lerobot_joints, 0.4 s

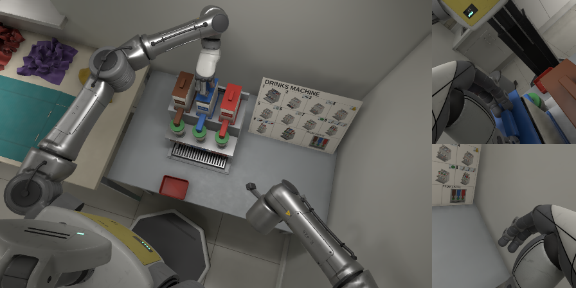R joints 106 85 -111 134 -120 76 -69, 475 -331 342, 0 0 -100, 82 -57 0, 66, tips 12 9 134, 26 92 136, 7 92 135, -11 43 71. L joints 90 31 -70 49 130 -112 -119, 680 111 394, -3 -14 -99, 95 30 -7, 34, tips 14 -24 134, 26 -75 135, 7 -75 135, -11 -47 60. Torso joints 783. Base. Camera 259 -214 1271, 27 18 -94, 55 -83 0
{"right_j1.pos": 106.1, "right_j2.pos": 84.6, "right_j3.pos": -110.7, "right_j4.pos": 134.2, "right_j5.pos": -120.0, "right_j6.pos": 76.0, "right_j7.pos": -68.6, "right_grip.pos": 64, "right_thumb_x.pos": 11.8, "right_thumb_y.pos": 9.4, "right_thumb_z.pos": 134.1, "right_index_x.pos": 26.2, "right_index_y.pos": 91.6, "right_index_z.pos": 135.5, "right_middle_x.pos": 7.0, "right_middle_y.pos": 92.2, "right_middle_z.pos": 135.5, "right_ring_x.pos": -10.6, "right_ring_y.pos": 43.4, "right_ring_z.pos": 71.1, "left_j1.pos": 90.4, "left_j2.pos": 30.7, "left_j3.pos": -69.9, "left_j4.pos": 48.7, "left_j5.pos": 130.1, "left_j6.pos": -112.1, "left_j7.pos": -118.6, "left_grip.pos": 33, "left_thumb_x.pos": 14.3, "left_thumb_y.pos": -24.3, "left_thumb_z.pos": 134.0, "left_index_x.pos": 26.0, "left_index_y.pos": -75.0, "left_index_z.pos": 135.3, "left_middle_x.pos": 7.0, "left_middle_y.pos": -74.7, "left_middle_z.pos": 134.8, "left_ring_x.pos": -10.8, "left_ring_y.pos": -47.0, "left_ring_z.pos": 60.0, "t1.pos": 782.9, "forward.pos": 0.0, "left.pos": 0.0, "turn_left.pos": 0.0}

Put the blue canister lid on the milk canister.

{"right_j1.pos": 106.1, "right_j2.pos": 84.6, "right_j3.pos": -110.7, "right_j4.pos": 134.3, "right_j5.pos": -120.0, "right_j6.pos": 76.0, "right_j7.pos": -68.6, "right_grip.pos": 64, "right_thumb_x.pos": 11.6, "right_thumb_y.pos": 8.9, "right_thumb_z.pos": 134.1, "right_index_x.pos": 26.1, "right_index_y.pos": 91.4, "right_index_z.pos": 135.6, "right_middle_x.pos": 6.9, "right_middle_y.pos": 92.0, "right_middle_z.pos": 135.5, "right_ring_x.pos": -10.6, "right_ring_y.pos": 43.3, "right_ring_z.pos": 71.1, "left_j1.pos": 90.0, "left_j2.pos": 29.9, "left_j3.pos": -69.9, "left_j4.pos": 46.9, "left_j5.pos": 128.8, "left_j6.pos": -112.9, "left_j7.pos": -119.7, "left_grip.pos": 19, "left_thumb_x.pos": 13.3, "left_thumb_y.pos": -38.5, "left_thumb_z.pos": 131.0, "left_index_x.pos": 24.7, "left_index_y.pos": -66.8, "left_index_z.pos": 133.5, "left_middle_x.pos": 6.9, "left_middle_y.pos": -67.9, "left_middle_z.pos": 132.4, "left_ring_x.pos": -10.8, "left_ring_y.pos": -46.4, "left_ring_z.pos": 60.1, "t1.pos": 782.9, "forward.pos": 0.0, "left.pos": -0.1, "turn_left.pos": 0.0}
